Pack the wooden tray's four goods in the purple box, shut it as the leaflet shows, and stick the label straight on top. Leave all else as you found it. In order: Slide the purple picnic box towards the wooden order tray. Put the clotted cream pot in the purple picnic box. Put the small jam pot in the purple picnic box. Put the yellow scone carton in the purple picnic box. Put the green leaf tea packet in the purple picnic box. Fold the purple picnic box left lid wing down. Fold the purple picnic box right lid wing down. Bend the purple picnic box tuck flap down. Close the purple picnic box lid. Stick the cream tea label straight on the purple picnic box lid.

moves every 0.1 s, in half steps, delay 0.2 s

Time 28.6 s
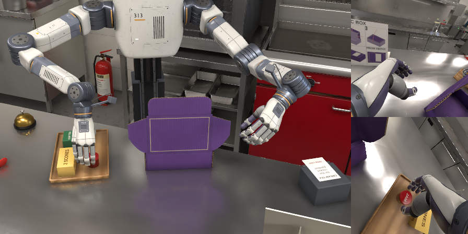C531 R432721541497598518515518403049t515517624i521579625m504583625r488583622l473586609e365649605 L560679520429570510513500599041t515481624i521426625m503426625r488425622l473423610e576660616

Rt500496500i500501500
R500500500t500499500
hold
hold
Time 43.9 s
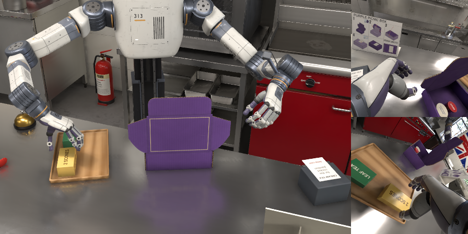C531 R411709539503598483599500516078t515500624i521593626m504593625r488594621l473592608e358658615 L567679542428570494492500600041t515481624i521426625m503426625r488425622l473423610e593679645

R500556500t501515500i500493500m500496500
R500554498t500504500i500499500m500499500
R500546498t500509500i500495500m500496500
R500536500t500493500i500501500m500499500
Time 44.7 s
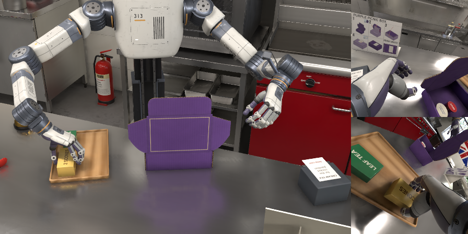C531 R411724539503598483599500516067t515506625i521588626m504589625r488590621l473588610e361664615 L567679542428570494492500600041t515481624i521426625m503426625r488425622l473423610e593679645

hold
Rt500510500i500489500m500488500r500488500l500492500
hold
Rt500510500i500491500m500494500r500494500
Rt500499500i500500499r500494500l499498499
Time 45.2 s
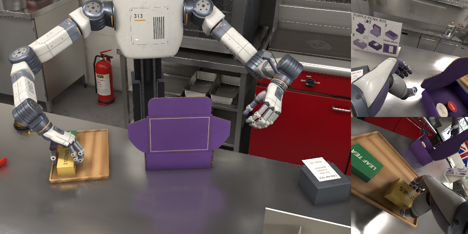C531 R411724539503598483599500516054t515511625i521580626m504580625r488581621l473581610e361664615 L567679542428570494492500600041t515481624i521426625m503426625r488425622l473423610e593679645

Rt501510499i500495499m500498499l499498499
Rt501522497i500489499m500494499r500496500
Rt502531494i499485498m500492498r500497500l500499500
Rt501528494r500496499
R500484500i500484497m501490498l500496500e494486499
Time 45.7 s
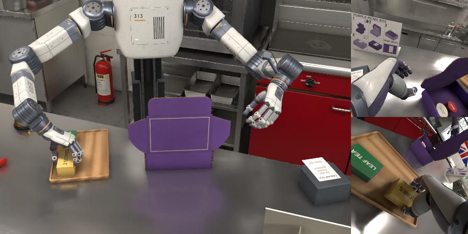C531 R411724539503598483599500516051t515513625i521578625m504579625r487578622l472577609e361664615 L567679542428570494492500600041t515481624i521426625m503426625r488425622l473423610e593679645

R500458500t501524496i500485498m501491499
R504430501500502500500t500521496i500487498m501492499r501497500
R513414505t499518497i500489499m500494499
R534420514t498515498i500491499m500495499r500498500
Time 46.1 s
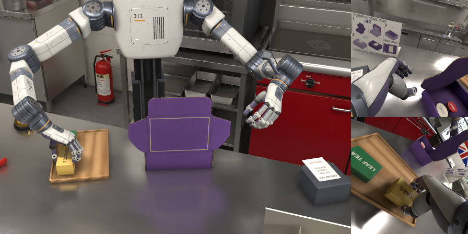C531 R411717539503599483599500516050t516513625i521578625m504578625r487578621l472575609e359661615 L567679542428570494492500600041t515481624i521426625m503426625r488425622l473423610e593679645

R567442528500502500500t498513498i500492499
R593464541i500493499m500496499l501500500
R607478544500502500500t499512498e506496491
R608484546500502500500t499513499
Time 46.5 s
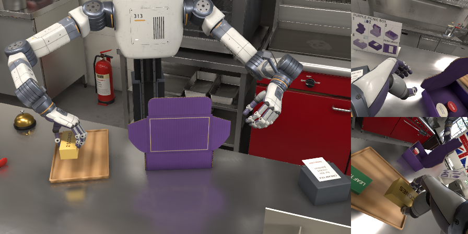C531 R420705543503598483599500515051t515512624i521578625m504578625r487578622l472574609e358657615 L567679542428570494492500600041t515481624i521426625m503426625r488425622l473423610e593679645

R608488546500504500500t500515498
R610488549500504498500t500517498i499493499
R608488546i499492499
R606486546500502498500m500495499
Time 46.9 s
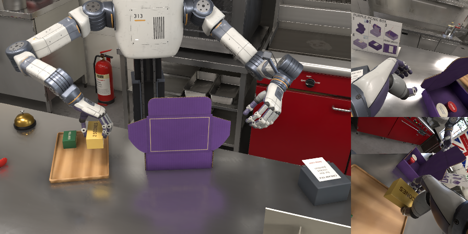C531 R442702552501598483599501513051t515512624i521578625m504578625r487578622l473575609e362658611 L567679542428570494492500600041t515481624i521426625m503426625r488425622l473423610e593679645

R608486546500502500500t500516498
R610490537500504500500e558506454
R612496521
R612502496500504498500
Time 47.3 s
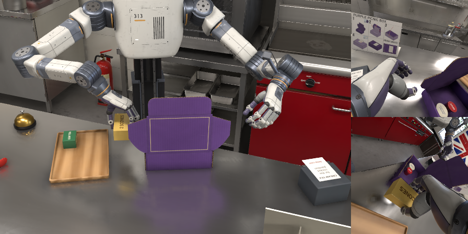C531 R467699563501599483599501510051t515512624i521578625m504578625r487578622l473575609e371661603 L567679542428570494492500600041t515481624i521426625m503426625r488425622l473423610e593679645

R606510468
R589514455500502500500
R568514459500502500500l499500500
R540508472
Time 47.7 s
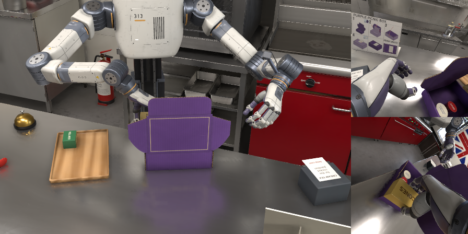C531 R489701558501599484600500508051t515512624i521578625m504578625r487578622l473575609e390663594 L567679542428570494492500600041t515481624i521426625m503426625r488425622l473423610e593679645

R515502489
R502500499
hold
Rt499515499i500493499
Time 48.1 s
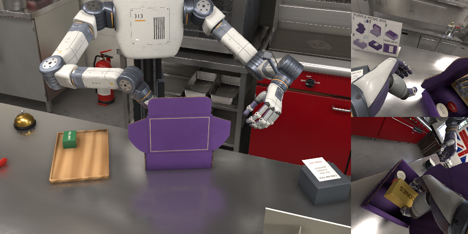C531 R494702555501599483600500508051t515512624i521578625m504578625r487578622l472575609e396664592 L567679542428570494492500600041t515481624i521426625m503426625r488425622l473423610e593679645

R500502498
R501522496500498500500
R500544492500494500500
R499562494
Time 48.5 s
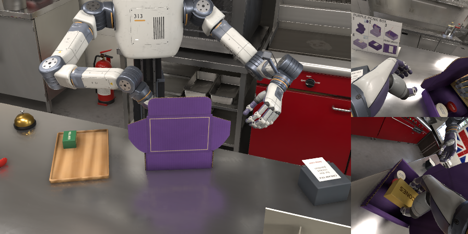C531 R494703555501599483600500508051t515512624i521578625m504578625r487578622l472575609e396665592 L567679542428570494492500600041t515481624i521426625m503426625r488425622l473423610e593679645

R499568496
R500566500e502522511
R500554502
R500542500
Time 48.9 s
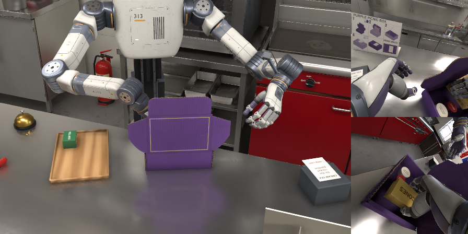C531 R494716554502599484599500510051t515512625i521578625m504578625r487578622l472575609e397670594 L567679542428570494492500600041t515481624i521426625m503426625r488425622l473423610e593679645

R500532502
R500516500
R500506500
hold
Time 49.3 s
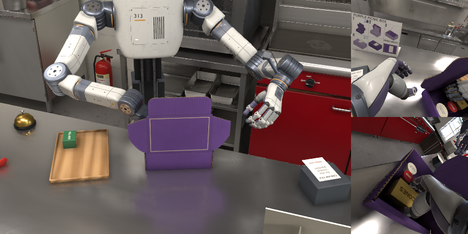C531 R494724554502599483599500510051t515512625i521578625m504578625r487578622l472575609e398673595 L567679542428570494492500600041t515481624i521426625m503426625r488425622l473423610e593679645

hold
Rt500512499i500494500m500496500
Rt500504500i500498500m500499500r500499500
Rt500499500i500501500m500501500r500501500l500501500
Rt500497500i500503500m500503500r500504500l500504500
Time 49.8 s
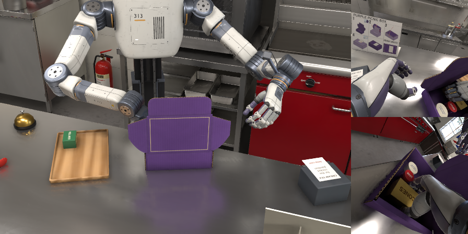C531 R494724554502599483599500510052t515511625i521578626m503578626r487578622l472575609e398673595 L567679542428570494492500600041t515481624i521426625m503426625r488425622l473423610e593679645

Rt500496500i500505500m500505500r500505500l500505500
Rl500504500
Rt500499500i500503500m500504500r500504500l500507500
Rt500501500l500507500
